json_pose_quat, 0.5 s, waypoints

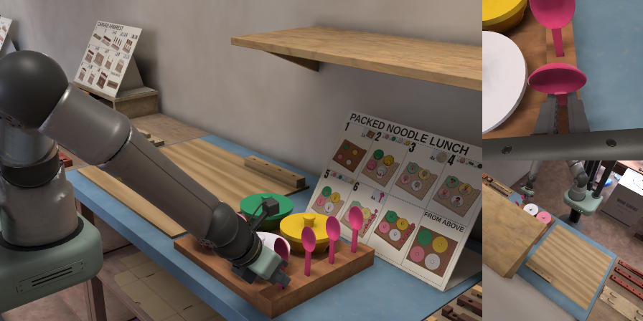R 364 -363 64, 67 0 -75, 1 -100 0, 9. Base. Camera -239 -1023 650, 57 74 -36, 79 -62 -2
{"arm": {"position": [0.364, -0.363, 0.064], "rotation": [0.001, -0.934, -0.003, -0.357], "gripper": 0.009}, "base": [0.000, 0.000, 0.000]}

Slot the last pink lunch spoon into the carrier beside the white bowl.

{"arm": {"position": [0.364, -0.363, 0.063], "gripper": 0.024}}
